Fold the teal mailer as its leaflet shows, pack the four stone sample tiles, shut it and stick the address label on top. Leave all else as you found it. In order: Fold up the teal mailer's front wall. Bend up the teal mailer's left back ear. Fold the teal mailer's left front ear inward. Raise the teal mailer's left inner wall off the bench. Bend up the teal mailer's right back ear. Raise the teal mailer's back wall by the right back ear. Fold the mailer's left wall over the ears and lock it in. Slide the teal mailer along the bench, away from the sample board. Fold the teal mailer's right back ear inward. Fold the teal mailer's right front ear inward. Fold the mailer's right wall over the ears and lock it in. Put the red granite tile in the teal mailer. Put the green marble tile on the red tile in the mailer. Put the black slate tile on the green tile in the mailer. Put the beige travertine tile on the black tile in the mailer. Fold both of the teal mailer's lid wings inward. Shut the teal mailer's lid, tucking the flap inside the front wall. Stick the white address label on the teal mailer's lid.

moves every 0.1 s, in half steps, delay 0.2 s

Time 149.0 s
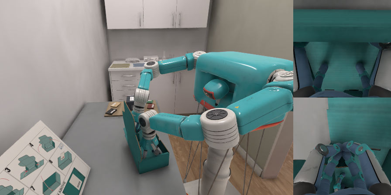C524 R484627429479597493588516456000t500493623i508500623m500507623r492500623e509556499 L501636395500600501456501410086t500549623i550500622m500451623r452500622e551562345

R491498448 Lr496500502
R487498465
R489498480
R494500492r504500497 Li497500502r495500502
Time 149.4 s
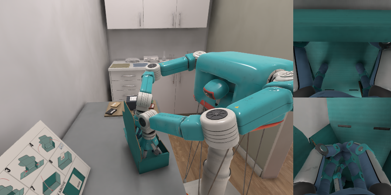C524 R484627417479597493588516456000t500493622i508500623m500507623r492500623e511557489 L501636395500600501456501410086t500550623i551500623m500450623r453500623e551562345

R498498499 Lr494500501
R506498524t500501500i498500500m500501500r499500500 L505524497
R509494550 Li496500501r493500501
R502484563501500498500i497500500r499500500e487480565 Lr493500501
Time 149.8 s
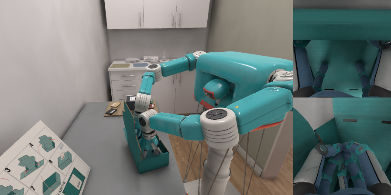C524 R484626416478597493588516456000t500493622i508500623m500507623r492500623e511557490 L501636395500600500456500410086t500550623i551500623m500451623r453500623e551562345

R493472564502498494500t500502500 Li496500501r492500501
R497456557503500488500i496500499
R512450549506500485500t500501500m500501500r498500500
R546466544507500483500t500501497i494500496m500499497r501500497 Li495500501r491500501
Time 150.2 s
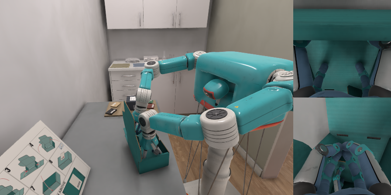C524 R484622429481598493589514456002t500493623i508500624m500508623r490500623e508552503 L501636395500600500456500410086t500550623i550500623m500451623r453500623e551562345

R582490541507500483500t500502497m500498497r503500498
R599502541506500485500i494500496r504500498
R593506538506500487500r503500499 L504524499r490500500
R573516530503500488500i495500497e503504521 Li495500501
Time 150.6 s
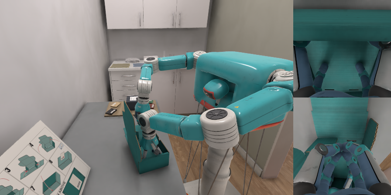C524 R497617439492600498590506456002t500493622i507500623m500508622r491500622e508550512 L501636395500600500456500410086t500550623i550500623m500451623r453500623e551562345

R550528522503500490500e503512513 Li495500501r490500500
R524538511 Lr490500500
R501544504
R472532505t500501499 Lr489500500
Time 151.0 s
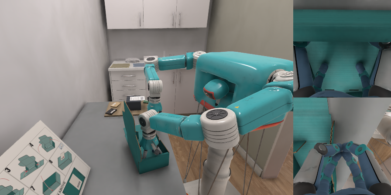C524 R512621445499600500590500456002t500493622i507500623m500508621r491500622e509553516 L501636394500600501456500410086t500550623i550500623m500451623r452500623e551562345

R451512505
R441502496 Lm500501500
R438500483
R445500466t500502499
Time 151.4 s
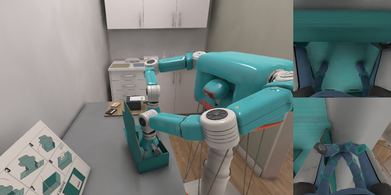C524 R506626446500600500590500456003t500492622i507500623m500508621r492500621e509555516 L502636394500600500456500410086t500550623i549500623m500451623r452500623e551562345

R457498453 Lr489500500
R474498443
R489498439
R507500438 Lm500501501r488500500
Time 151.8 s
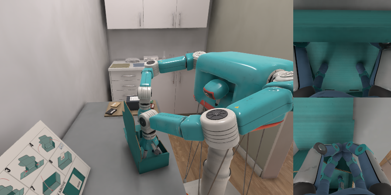C524 R495626439500600500590500456003t500492622i507500623m500508621r492500621e509556506 L502636394500600500456500410086t500550623i549500623m500451623r451500623e551562345

R522500442
R529500454
R530500467
R526500482
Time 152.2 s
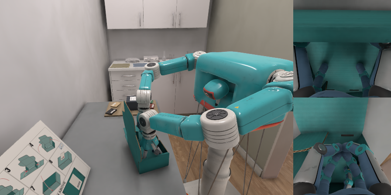C524 R498626426500600500590500456002t500492622i507500623m500508621r491500621e510557495 L502636394500600501456501410086t500550623i549500623m500451623r451500623e551562345

R517500490
R507500496
R499500502
R479498517e496492514 Lm500502500
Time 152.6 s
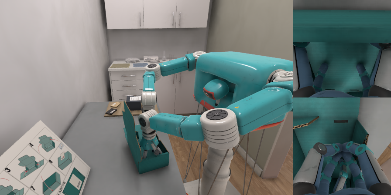C524 R502626422500600500590500456002t500492622i507500623m500508621r491500621e510557493 L502636394500600501456501410086t500550623i549500623m500451623r450500623e551562345

R460494535e493488525 Lr491500500
R457482551
R467472560
R474460567t500498500i500500499m500503500r498500500 Li495500502r492500501
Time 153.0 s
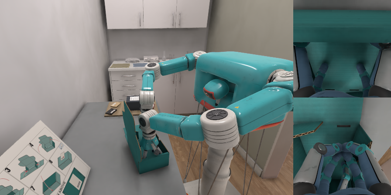C524 R497626427500600500590500456002t500492622i507500623m500508621r491500621e509555498 L502636394500600501456501410085t500550623i549500623m500451623r449500623e551562345

R472456571t500490501i509500500m500510501r491500501
R462478579t500486501i514500501m500515502r487500502
R451506582499500498500i513500501
R451524576495500497500m500507501 Lr493500500
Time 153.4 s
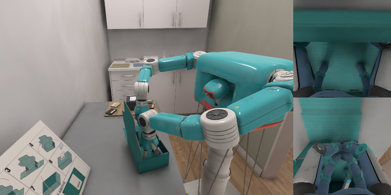C524 R491618442499600500590500456012t500487622i510500622m500513622r487500622e508550513 L502636394500600500456500410085t500550623i549500623m500451623r449500623e551562345

R459530561490500497500t500499500i503500500r498500500e511512553 Li496500501m500500501
R468536549487500494500m500499500e512514547 Lm500500501
R474538543483500493500 Lm500499500r493500500
R476540537483500495500 Lr494500500
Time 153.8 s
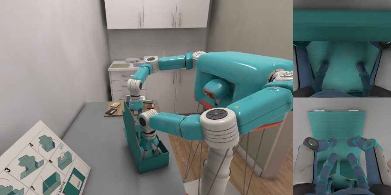C524 R482623457502600494590496456030t500479623i521500623m500522623r479500623e511553525 L502636394500600500456500410084t500550623i549500623m500452623r449500623e551562345

R479540534485500496500m500499500
R484536522489500495500t500501500r501500500
R491534512492500498500m500499500
R496530501496500499500i499500500 Lr495500501
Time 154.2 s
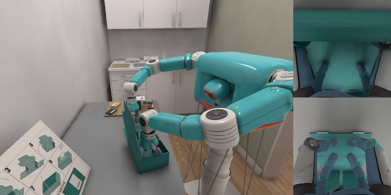C524 R478632465506598483590487457029t500479623i521500623m500521623r479500623e513559532 L502636394500600500456500410084t500550623i549500623m500452623r449500623e551562345

R499526498m500499500
R499516498 Lm500498500
R498506499
Rt500500501 Lr496500500
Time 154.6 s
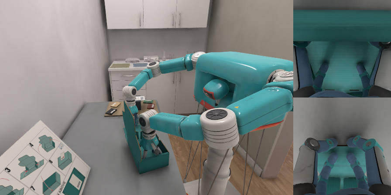C524 R477637465507598480589485458027t500480622i519500623m500520623r480500623e514562531 L502636394500600500456500410084t500550623i549500623m500452623r449500623e551562345

hold
R501506498i501500501 Lm500498500
R502506492t500499501i502500501 Li496500501r497500501
R504506485499500498500t500498501
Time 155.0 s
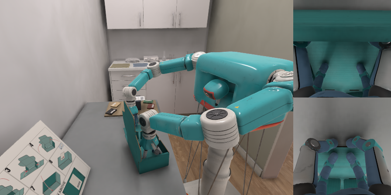C524 R477637465506598480589486458025t500481623i519500623m500520623r480500623e514562531 L502636394500600500456500410085t500550623i549500623m500451623r449500623e551562345

R506506479
R507506481495498497500 Li497500500
R506506487485498494500t500497501i502500501 Lm500498500r498500501
R506506491475500491500
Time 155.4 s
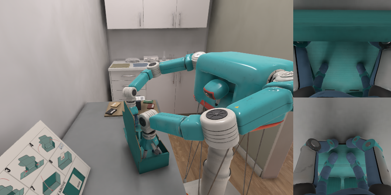C524 R478637463506598480589485458025t500481623i520500623m500520623r480500623e514562530 L501636394500600500456500410085t500550623i549500623m500451623r450500623e551562345

R506506493472500488500t500498501i499500501 Li496500501
R505506495470500488500
R505504495470500488500 Lr498500501
R506506493470500490500i498500501
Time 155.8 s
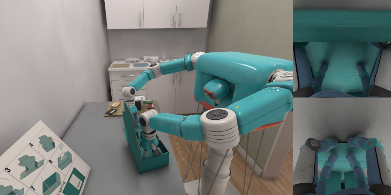C524 R477637463512593465588474461026t500480623i522500623m500520623r480500623e516566535 L501636395500600501456500410086t500550623i550500622m500451623r450500623e551562345

R506506493468498487500
R506504493468498487500i497500501 Li495500502
R506496491472500488500 Lm500499501r498500501
R508486488473500491500i497500500e511516505
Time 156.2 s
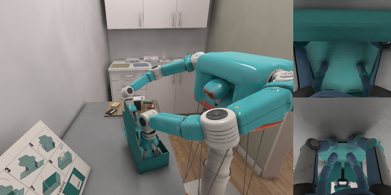C524 R477636464518582446586460469026t500480623i522500623m500520623r480500623e520572538 L501636395500600500456500410086t500550623i550500623m500450623r450500623e551562345

R509472482472500490500i496500500e507510504 Lr498500501
R510460478473500491500t500501499e505512503 Li493500501
R512458470480500490500i493500498e504508501
R513458458487500494500i492500497e499500498 L504524499
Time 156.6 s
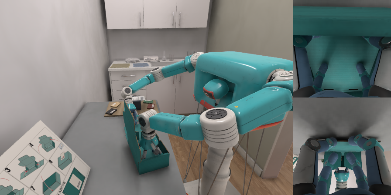C524 R478632463523570432583450477028t500479624i524500625m500520623r480500623e522574539 L501636394500600500456500410087t500550623i551500623m500450623r450500623e551562345

R517462446500500500500i492500498e491486494 Li492500501
R520472441513500506500i493500499e481474487 Lm500501500
R519494445525500509500t500499501 Lr500500501
R516514455531500508500i499500501 Li491500501
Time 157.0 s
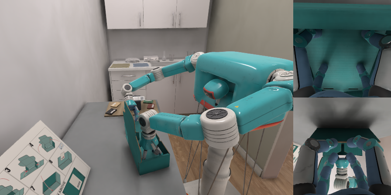C524 R480623457524567430583448478025t500482622i517500622m500520623r480500623e520570539 L501636394500600500456500410086t500550623i551500623m500450623r450500623e551562345

R514518462531500508500i504500503
R511504468527500507500i508500504
R510480470519500507500i506500502 Lr501500501
R511466468513500506500i505500501 Li490500501m500502500
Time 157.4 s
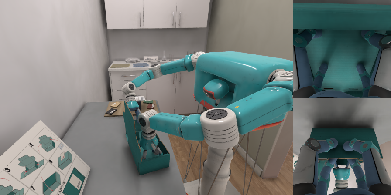C524 R483624449519582446586460468026t500480623i515500622m500520623r480500623e515564533 L501636394500600500456500410086t500550623i551500623m500450623r450500623e551562345

R512464464512500503500i504500501
R513468460514500504500
R516478457517500505500 Li489500500r502500501
R516482457519500505500
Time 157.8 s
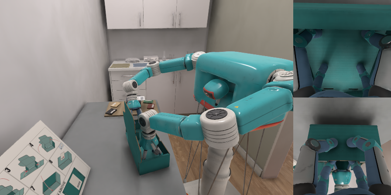C524 R485618443515588455587467464026t500480623i521500624m500520623r480500623e512558527 L501636394500600500456500410086t500550623i551500623m500450623r450500623e551562345

R516484455519500505500
R515486460514500504500t500496500i504500500m500504500r496500500 Lm500503501
R503490497494500498500t500487500i513500500m500513500r486500500e499494504 Li488500501
R488492538475500491500t500477499i524500499m500524498r476500498 Lr503500501
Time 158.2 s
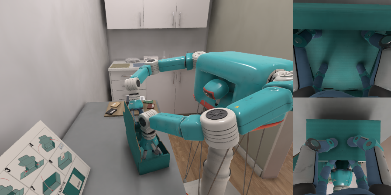C524 R488614434511594468589476461028t500480623i522500623m500521624r479500623e509553516 L501636394500600500456500410086t500550623i551500623m500450623r450500623e551562345

R476494564472502490500t500474499i535500497m500529498r470500498
R475494570477500492500t500474500i541500494m500528499r472500499 Li487500500
R472496573t500478499i523500498m500519500r481500500 Li487500500m500503500
R470500581500500500500t500487500i507500501 Lr504500501
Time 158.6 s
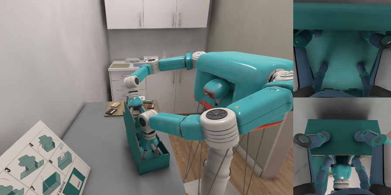C524 R485612442515588455587467465076t500455623i547500623m500545623r455500623e513556530 L501636394500600501456501410086t500550623i551500623m500450623r450500623e551562345

R469502585508502502500t500496500i496500502
R469502585510500503500i495500502e513482537 L504524499498500499500
R469502585510500503500e513480535 Li487500501m500504500
R470502579510500503500 Lr505500501
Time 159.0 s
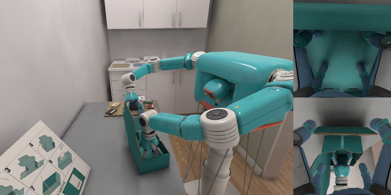C524 R479612460515588455587467464106t500440623i562500622m500559623r441500623e516554540 L501636394500600501456501410086t500550623i550500623m500450623r450500623e551562345

R481502549
R491500516
hold
Li486500500r506500501
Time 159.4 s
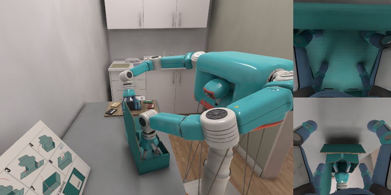C524 R475613473514590460588470463105t500440623i560500623m500559623r441500623e518553544 L501636394500600500456500410085t500550623i550500623m500451623r450500623e551562345

hold
hold
R497500497
R495500497 Lr507500501
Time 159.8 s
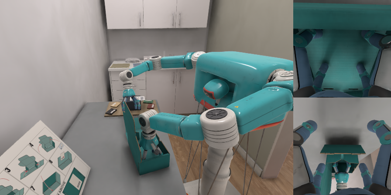C524 R475613473514591460588470463105t500440623i560500623m500559623r441500623e518553544 L501636394500600500456500410085t500550623i550500623m500451623r449500623e551562345

R497500497 Lm500502501
hold
hold
R501534498510502503500
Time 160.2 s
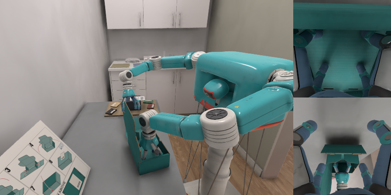C524 R474613473514591460588470463105t500440623i560500623m500559623r441500623e518553544 L501636394500600500456500410085t500550623i550500623m500451623r450500623e551562345

R502568494517502507500 Lr508500500
R503580490521502508500
R504572486523502508500 Li487500501r508500501
R509560473527502507500
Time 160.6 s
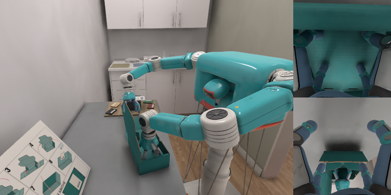C524 R475622472511594467588476460105t500440623i560500623m500559623r441500623e517557540 L501636394500600501456501410085t500550623i549500623m500451623r450500623e551562345

R513544460528502510500 Lm500501500r509500501
R514530450528500510500e478502434
R516522448527500509500e479498430 Li488500500
R514510454e487500449
